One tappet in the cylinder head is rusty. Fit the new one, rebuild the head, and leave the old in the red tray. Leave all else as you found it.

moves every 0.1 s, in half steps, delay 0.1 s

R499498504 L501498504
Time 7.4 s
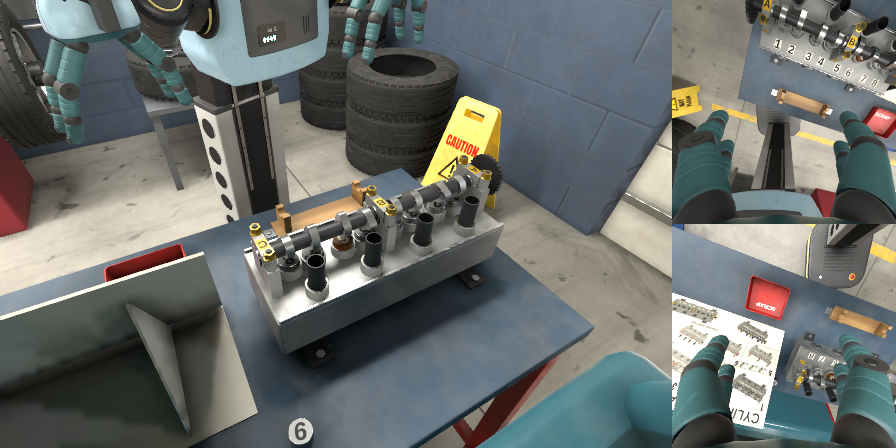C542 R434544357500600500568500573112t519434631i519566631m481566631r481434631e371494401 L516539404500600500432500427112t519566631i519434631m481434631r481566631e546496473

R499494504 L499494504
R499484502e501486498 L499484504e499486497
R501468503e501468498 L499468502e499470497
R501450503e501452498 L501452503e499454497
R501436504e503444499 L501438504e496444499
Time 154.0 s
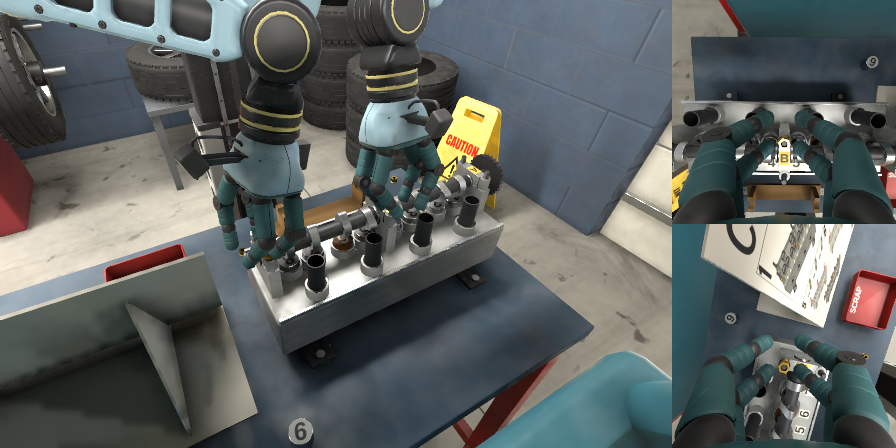C542 R473573329477596483441500581021t519481631i519519631m481518631r481481631e411499340 L518573349511596474407501462020t519519631i519482631m481481631r481518631e555486415

R495498518500640500500e518514502 L484498502499640502500e533518534
R497498519500642500500 L485498505499640502500e527528525
R501500517500642500500 L486500507499640502500
R503504517500642500500 L486504510499642502500
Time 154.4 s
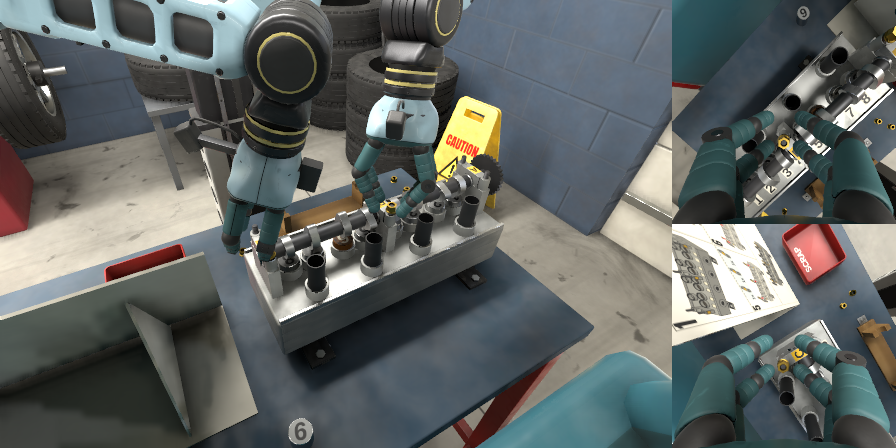C542 R472573332472596505517500599021t519481631i519519631m481518631r481481631e414501340 L515573349489596474408500540020t519519631i519482631m481481631r481518631e560488421

R506508513502636501500 L487508513499636502500
R507512512502622501500 L490510512499622502500
R506512509502598501500 L492512512499600502500
R503510507500566500500 L493510510499570502500
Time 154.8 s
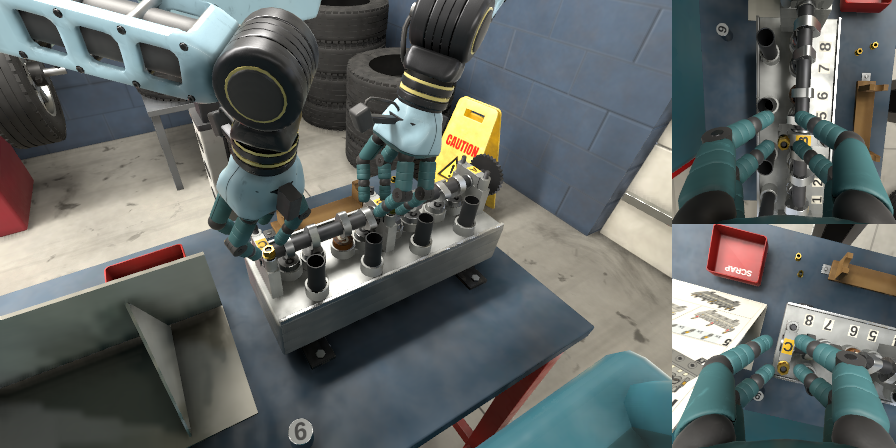C542 R473574334482596523579500561021t519481631i519519631m481518631r481481631e411504340 L513574351474596488458500591020t519519631i519482631m481481631r481518631e562495421

R502504504500540500500 L496506507499542502500
hold
hold
hold
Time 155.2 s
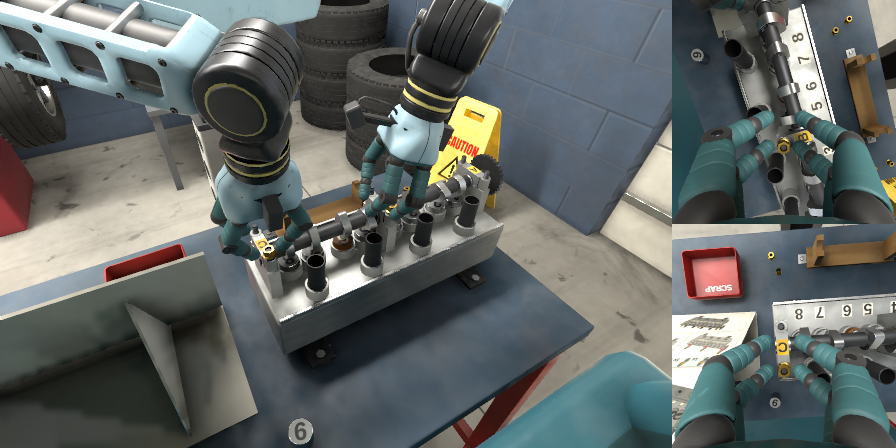C542 R474575335488596527591500541021t519481631i519519631m481518631r481481631e408506339 L512576352471595495482500598020t519519631i519482631m481481631r481518631e561499420

hold
Rt500503500i500496500m500497500r500503500 Lt500497500i500503500m500503500r500497500
R498500503500498500500t500504500i500495500m500496500r500504500 Lt500495500i500504500m500504500r500496500
Rt500504500i500495500m500495500r500504500 Lr500496500
R498500503500496500500t500504500i500495500m500495500r500504500 L501500503501498498500t500495500i500504500m500504500r500496500
Rt500504500i500495500m500496500r500504500 Lt500496500i500504500m500504500r500496500
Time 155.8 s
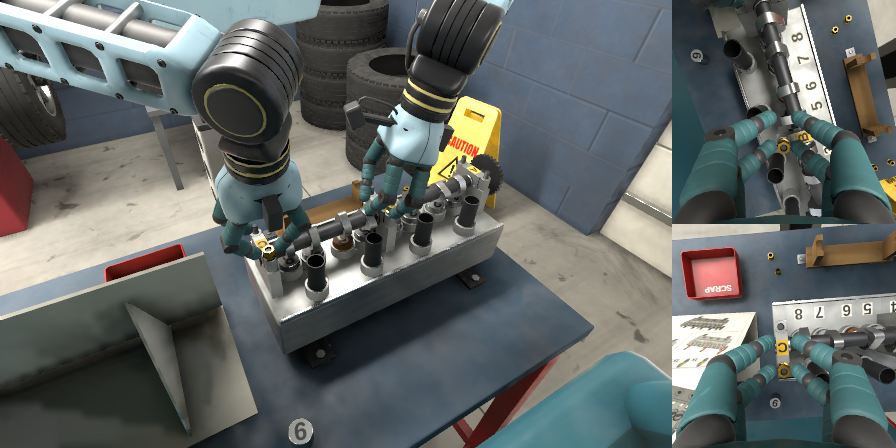C542 R474575335488596527591500541014t519485631i519515631m481515631r481485631e408506340 L512576352471595495482500598013t519514631i519485631m481484631r481515631e561499420

Rt500504500m500496500r500504500 Li500504500m500504500r500496500
R499498502498496499500t500501500i500497499m500497499r500503499 L499498502498496499500t500499500i500501500m500502500r500498500
R499498502498494499500t500504498i500492496m500491496r500508496 L499498502498492499500t500496498i500506497m500507497r500493497
R497500501500482500500t500507496i500487493m500485493r500515493 L500498500499482502500t500493497i500511495m500513494r500486494
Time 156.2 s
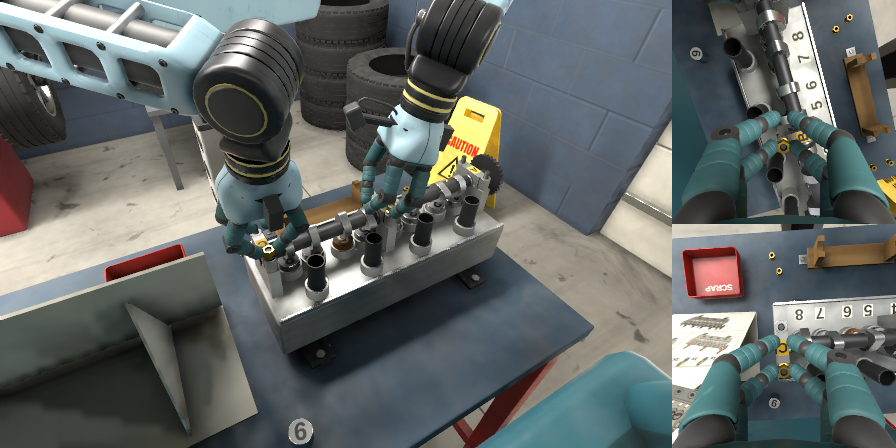C542 R474575335487596527590500543005t519489631i519510631m481513631r481487631e408506340 L512576352471596495481500598006t519511631i519489631m481486631r481513631e561499420

R496500499500466500500t500508496i500486493m500483492r500517492 L501498498500466500500t500491496i500514493m500517492r500483492e502490504
R493498496500432500500i500490495 L503498495500432500500
R490498493500398500500t500499500i500499500m500493497r500507497 L505498492500400500500t500500499i500501500m500507497r500493497
R489498491500376500500t500497501i500504502m500497499r500503499 L508498491500376500500t500503501i500496502m500502499r500497499e498460503
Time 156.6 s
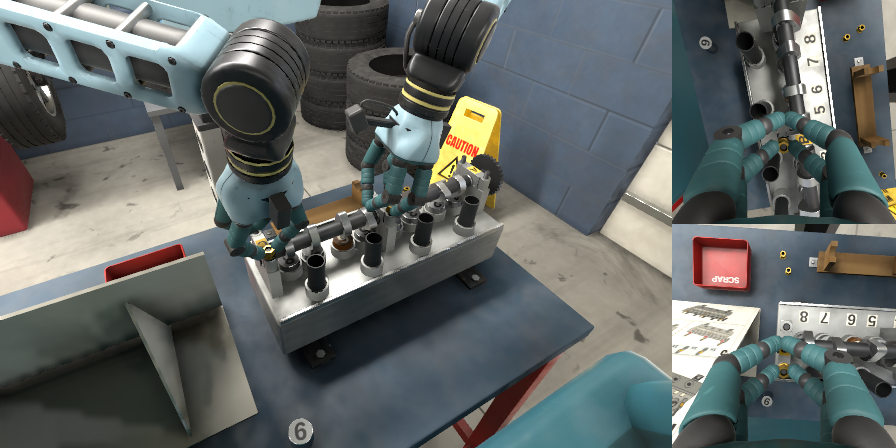C542 R474575335484596525585500553000t519492629i519504628m481512631r481488630e410505340 L512576352472596491469500595000t519507629i519495628m481488630r481512631e561497421

R492498487500364500500t500497501i500505502r500503499 L510498492499364502500
R496498488499362502500i500503501 L513498494499360502500i500497501m500503499
R497498486497360501500t500503499i500496498m500490496r500510496e511478502 L512498496497360501500t500497499i500504498m500509497r500490496
R502498487498360499500t500508497i500488494m500484492r500516493 L514498500498360499500t500492496i500511494m500516493r500483492
